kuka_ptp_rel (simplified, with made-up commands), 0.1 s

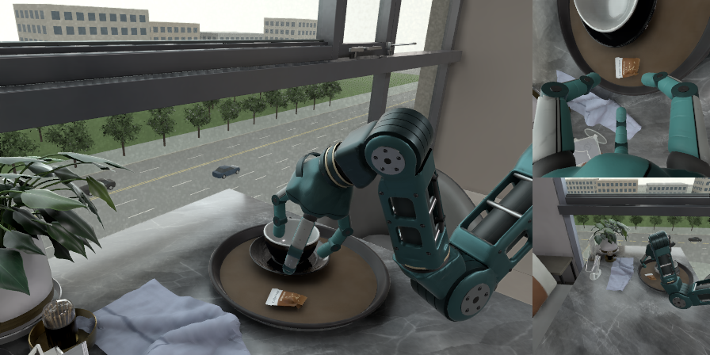R joints -12 39 116 -58 -112 -153, 530 -35 125, 17 -24 -96, -49 82 -29, 69, tips 0 -43 153, 37 21 153, -37 21 153. Torso joints 460. Camera 688 478 448, -18 -91 -36, -98 18 4

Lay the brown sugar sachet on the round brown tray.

END
